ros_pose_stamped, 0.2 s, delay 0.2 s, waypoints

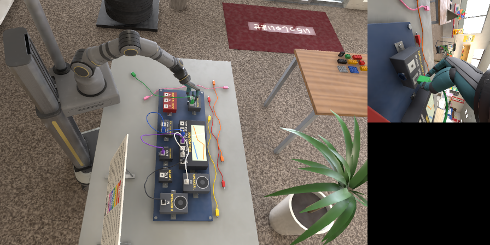R 546 -217 80, -24 -57 -78, 94 -35 -2, 6, tips 13 25 104, 13 50 105, 6 38 53. Base. Camera 72 -900 1184, 29 44 -85, 91 -39 11
pose: {position: {x: 0.5462, y: -0.2167, z: 0.0803}, orientation: {x: 0.775, y: 0.540, z: -0.276, w: 0.178}}
gripper: {position: 0.0056}
thumb: {thumb_x: 0.0127, thumb_y: 0.0254, thumb_z: 0.1043}
index: {index_x: 0.0132, index_y: 0.0496, index_z: 0.1051}
middle: {middle_x: 0.0059, middle_y: 0.0376, middle_z: 0.0526}
base: {forward: 0.0000, left: 0.0000, turn_left: 0.000}

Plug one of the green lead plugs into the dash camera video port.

pose: {position: {x: 0.5453, y: -0.2171, z: 0.0762}, orientation: {x: 0.775, y: 0.541, z: -0.275, w: 0.177}}
gripper: {position: 0.0000}
thumb: {thumb_x: 0.0167, thumb_y: 0.0500, thumb_z: 0.0942}
index: {index_x: 0.0189, index_y: 0.0242, index_z: 0.0925}
middle: {middle_x: 0.0058, middle_y: 0.0376, middle_z: 0.0526}
